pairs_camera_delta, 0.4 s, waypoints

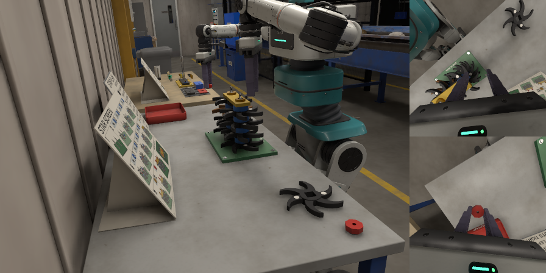R 18 -259 1618, 9 93 35, -41 35 -84, 34. L 153 -148 1028, 9 94 34, -32 35 -88, 54. Base. Camera 1272, -8 -93 -35

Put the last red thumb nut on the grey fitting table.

R: position x=+1 y=+58 z=+43 rotation rx=+1.5 ry=+15.7 rz=+6.2 grip=-10 | L: position x=-29 y=-24 z=+72 rotation rx=+0.4 ry=-0.1 rz=+0.2 | base forward=+0 left=+0 turn_left=+0.0
